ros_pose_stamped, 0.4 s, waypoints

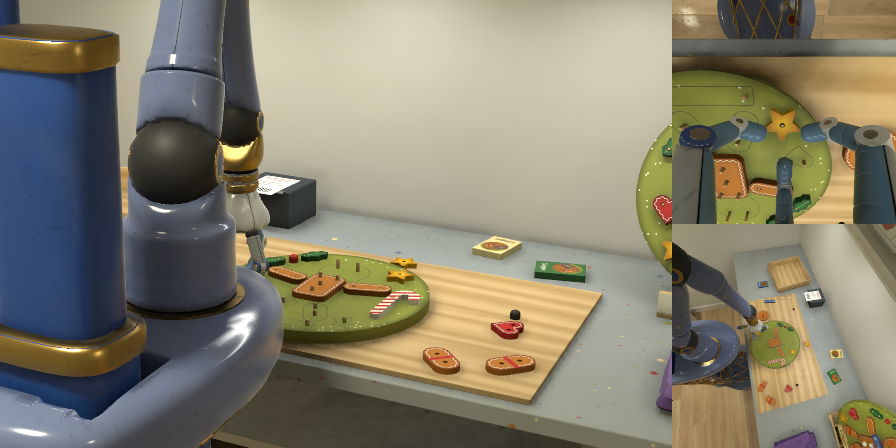R 349 86 57, 0 0 -100, 49 87 0, 41, tips 0 -29 133, 25 14 133, -25 15 133. Base. Camera -1008 -715 650, 86 41 -30, 43 -90 2
pose: {position: {x: 0.3487, y: 0.0860, z: 0.0566}, orientation: {x: 0.255, y: 0.967, z: 0.002, w: 0.001}}
gripper: {position: 0.0413}
thumb: {thumb_x: 0.0000, thumb_y: -0.0289, thumb_z: 0.1328}
index: {index_x: 0.0245, index_y: 0.0143, index_z: 0.1326}
middle: {middle_x: -0.0247, middle_y: 0.0147, middle_z: 0.1326}
base: {forward: 0.0000, left: 0.0000, turn_left: 0.000}

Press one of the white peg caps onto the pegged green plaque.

pose: {position: {x: 0.3651, y: 0.1052, z: 0.0621}, orientation: {x: 0.260, y: 0.966, z: -0.003, w: -0.002}}
gripper: {position: 0.0309}
thumb: {thumb_x: 0.0000, thumb_y: -0.0228, thumb_z: 0.1328}
index: {index_x: 0.0205, index_y: 0.0113, index_z: 0.1326}
middle: {middle_x: -0.0207, middle_y: 0.0117, middle_z: 0.1326}
base: {forward: 0.0001, left: 0.0000, turn_left: 0.000}
